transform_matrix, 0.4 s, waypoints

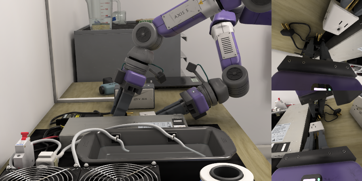R 580 95 775, 91 7 -40, 8 -100 0, 16. L 701 92 789, 40 11 -91, -28 96 0, 24. Camera 631 1047 1085, 2 -97 -24, -100 -1 -3
right matrix: 0.404 0.075 0.912 0.580 0.028 -0.997 0.070 0.095 0.914 -0.003 -0.405 0.775; gripper: 0.016
left matrix: -0.873 -0.282 0.397 0.701 -0.258 0.960 0.114 0.092 -0.413 -0.003 -0.911 0.789; gripper: 0.024

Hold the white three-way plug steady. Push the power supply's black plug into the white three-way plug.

right matrix: 0.408 0.067 0.911 0.580 0.026 -0.998 0.062 0.094 0.913 -0.002 -0.409 0.774; gripper: 0.000
left matrix: -0.938 -0.071 0.340 0.693 -0.067 0.997 0.025 0.099 -0.341 0.000 -0.940 0.780; gripper: 0.000
